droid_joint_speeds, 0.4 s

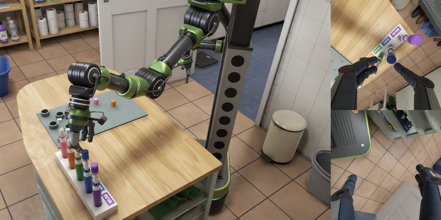R joints 0 -48 138 0 -109 0, 184 -219 760, 37 0 -93, 93 0 37, 126, tips 0 -75 146, 12 74 147, -12 74 147. L joints 59 58 67 -15 -92 -159, 418 825 1077, -1 -7 -100, 9 99 -7, 36, tips 0 27 145, 12 -26 147, -12 -26 146. Torso joints 566. Base. Camera 103 1579 1806, 6 -80 -59, -99 -12 6

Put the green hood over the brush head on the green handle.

[-0.01, 0.00, 0.00, 0.00, 0.00, 0.01, 0.00, 0.000, 0.000, 0.000, 0.000, 0.000, 0.000, 0.000, 0.000, 0.000, -0.31, -0.31, 0.60, -0.16, -0.33, 0.11, 0.71, 0.000, 0.000, 0.000, 0.000, 0.000, 0.000, 0.000, 0.000, 0.000, 0.000, 0.000, 0.000, 0.000]
